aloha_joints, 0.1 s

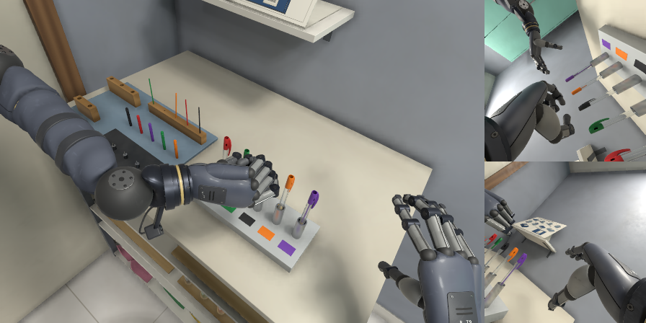R joints 11 61 -40 94 27 38 29, 541 -253 180, 67 60 -43, 32 28 90, 96, tips 15 -12 123, 21 106 124, 4 106 125, -13 107 122, -28 104 102. L joints 55 30 -98 116 -39 -57 11, 518 -22 191, 99 7 -10, -7 100 0, 11, tips 18 -29 106, 18 -65 108, 6 -43 74, -10 -40 66, -21 -39 60. Torso joints 816. Base. Camera 214 -182 553, 58 38 -72, 61 -79 8
[0.960, 0.529, -1.718, 2.026, -0.680, -1.003, 0.188, 0.11, 0.018, -0.029, 0.106, 0.018, -0.065, 0.108, 0.006, -0.043, 0.074, -0.010, -0.040, 0.066, -0.021, -0.039, 0.060, 0.197, 1.068, -0.692, 1.640, 0.471, 0.660, 0.507, 1.00, 0.015, -0.012, 0.123, 0.021, 0.106, 0.124, 0.004, 0.106, 0.125, -0.013, 0.107, 0.122, -0.028, 0.104, 0.102, 0.816, 0.000, 0.000, 0.000]

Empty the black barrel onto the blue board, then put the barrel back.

[0.961, 0.529, -1.717, 2.026, -0.677, -1.002, 0.187, 0.07, 0.018, -0.031, 0.106, 0.018, -0.063, 0.107, 0.006, -0.043, 0.073, -0.011, -0.041, 0.066, -0.021, -0.039, 0.060, 0.197, 1.068, -0.692, 1.640, 0.471, 0.660, 0.507, 1.00, 0.015, -0.012, 0.123, 0.021, 0.106, 0.124, 0.004, 0.106, 0.125, -0.013, 0.107, 0.122, -0.028, 0.104, 0.102, 0.816, 0.000, 0.000, 0.000]
